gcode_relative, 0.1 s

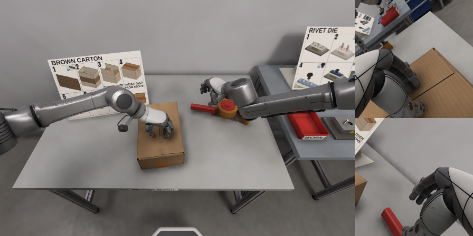R 700 -135 936, 22 16 -96, 91 31 26, 52, tips 13 17 133, 25 85 135, 7 85 135, -12 86 132. L 519 72 900, 0 0 -100, -10 100 0, 29, tips 15 -28 134, 25 -73 135, 6 -73 135, -11 -74 131. Base. Head 0 52. Camera 130 0 1508, 62 0 -79, 0 -100 0

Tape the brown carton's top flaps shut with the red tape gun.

T1 G91 G1 X5.0 Y-3.8 Z-4.5 A-0.7 B2.1 C-3.6 S52.1
T2 G91 G1 X0.0 Y0.0 Z0.0 A0.0 B0.0 C0.0 S27.4
